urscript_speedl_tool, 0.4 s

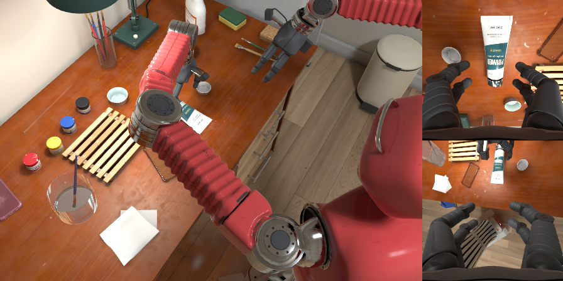R 180 821 788, -43 90 -6, 40 25 88, 60, tips 18 -38 147, 18 38 147, -18 38 147, -18 -38 147. L -50 1019 862, -3 100 2, -57 0 -82, 81, tips 18 48 147, 18 -48 147, -18 -48 147, -18 48 147. Camera 1122, 3 83 55, 100 -4 0

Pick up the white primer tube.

speedl(in_tool([0.000, 0.000, 0.000, 0.00, 0.00, 0.00]), a=5) # right
rq_move(132) # right
set_thumb([0.000, 0.000, 0.000]) # right
set_index([0.000, 0.000, 0.000]) # right
set_middle([0.000, 0.000, 0.000]) # right
set_ring([0.000, 0.000, 0.000]) # right
speedl(in_tool([-0.002, 0.018, 0.108, 0.00, 0.00, -0.02]), a=5) # left
rq_move(129) # left
set_thumb([0.000, -0.029, -0.002]) # left
set_index([0.000, 0.044, -0.001]) # left
set_middle([0.000, 0.044, -0.001]) # left
set_ring([0.000, -0.044, -0.001]) # left
